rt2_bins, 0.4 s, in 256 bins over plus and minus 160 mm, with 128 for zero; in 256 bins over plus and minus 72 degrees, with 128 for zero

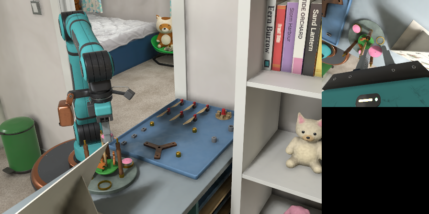R 605 -444 973, 0 1 -100, 69 -72 -1, 37. Camera 1265 -1148 1494, -49 76 -42, 85 52 -6

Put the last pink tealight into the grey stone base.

0 125 113 55 128 128 127 182
